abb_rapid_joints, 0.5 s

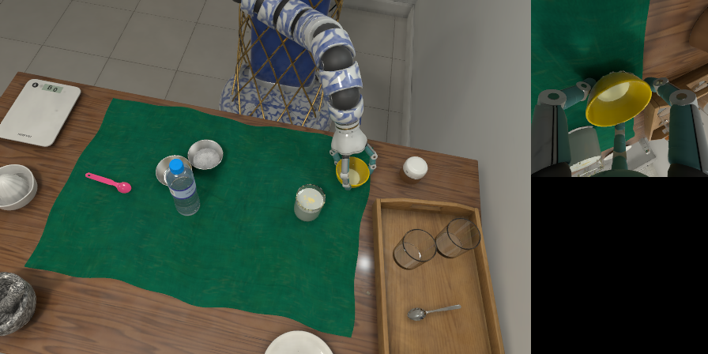R joints -14 12 -31 22 -47 -34 -30, 704 300 37, 32 32 -89, 57 69 45, 76, tips 0 -45 148, 40 23 149, -40 24 149. Torso joints 426. Camera 1280 133 986, -47 -6 -88, -20 98 5
MoveAbsJ [-13.7,12.2,-30.6,22.4,-47.3,-34.1,-30.1], vmax, fine, tool0;
g_MoveTo 76.4;
Set_thumb [0.0,-45.2,147.7];
Set_index [40.4,23.0,148.7];
Set_middle [-40.5,24.0,148.6];
Set_torso [425.9];

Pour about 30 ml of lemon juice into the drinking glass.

g_MoveTo 106.1;
Set_thumb [0.0,-55.0,147.5];
Set_index [54.4,31.0,147.7];
Set_middle [-54.5,32.0,147.6];
